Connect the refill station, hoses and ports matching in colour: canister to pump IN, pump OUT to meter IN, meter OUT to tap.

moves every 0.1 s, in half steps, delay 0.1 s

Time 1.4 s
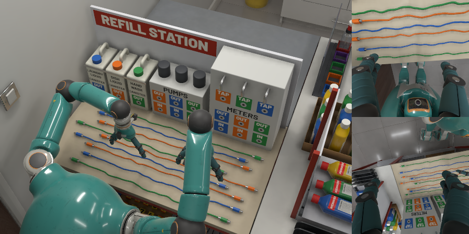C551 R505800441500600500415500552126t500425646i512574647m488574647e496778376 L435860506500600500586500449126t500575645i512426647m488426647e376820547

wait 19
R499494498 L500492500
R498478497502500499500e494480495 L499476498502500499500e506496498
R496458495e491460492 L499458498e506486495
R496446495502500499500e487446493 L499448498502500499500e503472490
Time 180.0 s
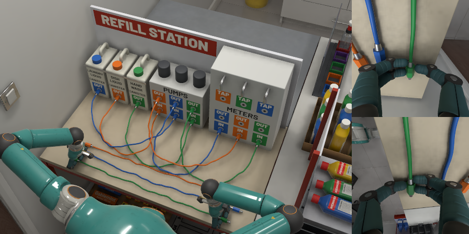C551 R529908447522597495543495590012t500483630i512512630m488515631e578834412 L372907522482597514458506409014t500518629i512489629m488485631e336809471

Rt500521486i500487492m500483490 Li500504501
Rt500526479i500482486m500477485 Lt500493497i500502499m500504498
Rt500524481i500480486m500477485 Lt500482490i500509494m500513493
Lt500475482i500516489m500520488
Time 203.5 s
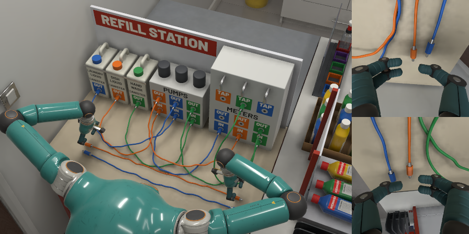C551 R544894471523597495541494591028t500477629i512522631m488522630e580826420 L383892543482597514459505409029t500524629i512477630m488477631e334810499

R500506500 L500506500
hold
hold
hold
hold
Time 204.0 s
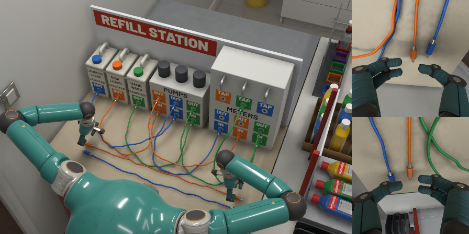C551 R544895471523597496541494591028t500477629i512522631m488522630e580827420 L383893543482597514459506409029t500524629i512477630m488477631e334810499

hold
R498498501
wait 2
R500510503500502500500t500501500i500499500m500499500 L502520496i500501501m500502500
R498522504 L503540490t500499499i500501500m500502499
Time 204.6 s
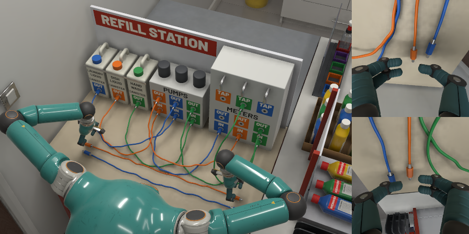C551 R544895471523597496541494591028t500477629i512522630m488522630e580827420 L383894543482597514459506409029t500524629i512477630m488478631e334811500

R496536505500504500500t500505498i500496499m500496499 L503548490498498501500t500494497i500505498m500506498
R496542505500506500500t500502499i500498499m500499499 L502542493t500498499i500502499m500502499
R498540504t500505498i500495499m500496499 L503532500t500494498i500506498m500505498
R498532501t500498501i500501501m500501501 L504518509t500502502i500499501m500498501
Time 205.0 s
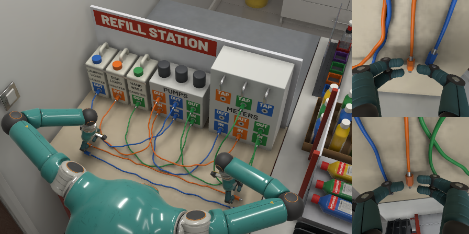C551 R543903472523597494544495590023t500480628i512520630m488520629e580831422 L384903542482597513460505408022t500520628i512480629m488481629e335815501

R500522500 L505510514
R500514500t500501502i500497501m500497501 L505508514
R500508500t500504501i500495500 L504512512t500502502
R500504500t500505500m500495500 L503516508t500496501i500504501m500504501
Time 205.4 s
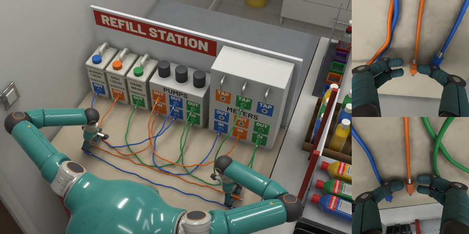C551 R543907472523597495544494590019t500481630i512517631m488518631e579834422 L385904545482597513460505408025t500521629i512479630m488480630e337818504

Rt500505500i500495500m500495500 L498516501t500495501
Ri500495500m500495500 L496514495t500495501i500505500m500505500
Rt500503500i500495500m500495500 L498504497i500505500m500505500
Rt500497500i500495500m500501500 L498502494t500497500i500505500m500505500
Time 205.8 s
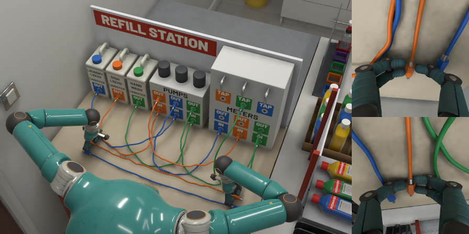C551 R543907472523597495544494590011t500484630i512512631m488514631e579834422 L385906545482597513460505408014t500516630i512484630m488484631e337819504

Rt500505497i500496498m500495498 Lt500503500i500505501m500500499
Rt500516489i500488492m500486492 Li500505500m500499499
Rt500525481i500481486m500479486 Li500505500
Rt500526479i500479484m500477484 Li500505500
